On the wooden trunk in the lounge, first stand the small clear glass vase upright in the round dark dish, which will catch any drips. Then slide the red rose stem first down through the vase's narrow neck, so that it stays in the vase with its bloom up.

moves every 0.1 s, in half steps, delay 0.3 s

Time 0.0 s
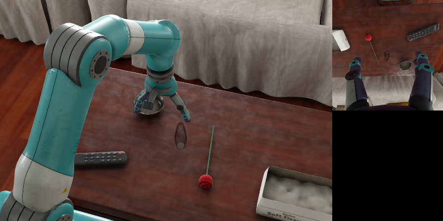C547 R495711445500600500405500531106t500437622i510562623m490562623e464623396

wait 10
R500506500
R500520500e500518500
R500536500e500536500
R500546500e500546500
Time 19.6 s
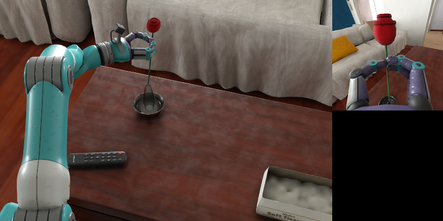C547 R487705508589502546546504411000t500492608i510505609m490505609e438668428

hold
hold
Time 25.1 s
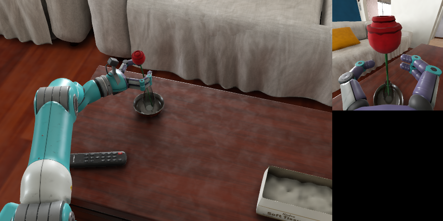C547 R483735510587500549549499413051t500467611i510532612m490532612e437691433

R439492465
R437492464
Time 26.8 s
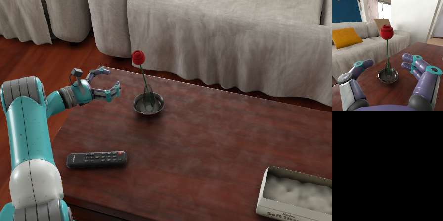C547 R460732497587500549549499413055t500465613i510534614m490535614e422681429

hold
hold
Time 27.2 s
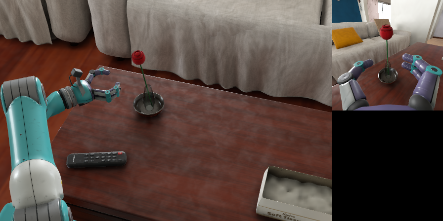C547 R460732497587500549549499413055t500465613i510534614m490535614e422681429

hold
hold
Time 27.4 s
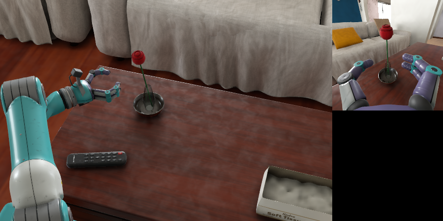C547 R460732497587500549549499413055t500465613i510534614m490535614e422681429

done
